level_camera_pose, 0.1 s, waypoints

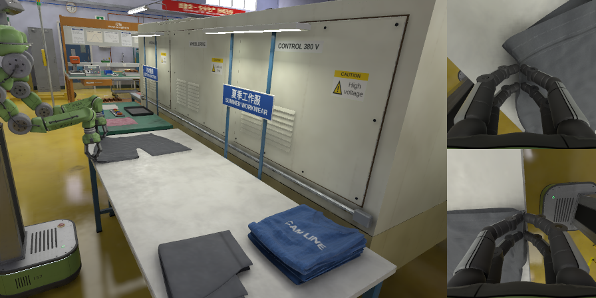R -723 627 1551, 6 100 3, -88 7 -46, 0, tips 18 -4 147, 18 11 147, -18 10 147, -18 -5 147. L -833 626 1926, 8 100 1, 99 -8 7, 0, tips 18 4 147, 18 -11 148, -18 -10 147, -18 6 148. Base. Camera 667, 2 33 94, 100 -5 0
R319657638506600503412507454000t500500500i500500500m500500500r500500500 L292656731508600501599492507000t500500500i500500500m500500500r500500500 B500500500

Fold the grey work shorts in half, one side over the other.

R320657638507600503412507453000t500527482i500461475m500462474r500539471 L292657732507600500600493507000t500471481i500541473m500540473r500459470
